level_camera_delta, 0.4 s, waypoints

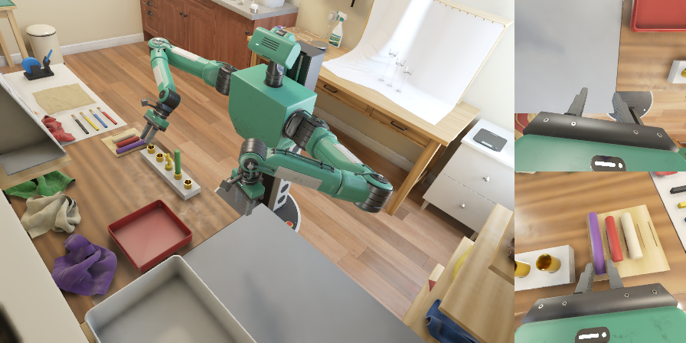R -369 898 1120, -45 77 -45, -70 0 71, 26. L 64 754 662, -1 100 0, -57 0 82, 48. Base. Camera 1727, 10 67 74, 99 -14 0

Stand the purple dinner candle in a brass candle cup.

R499506498 L500500500 B500500500
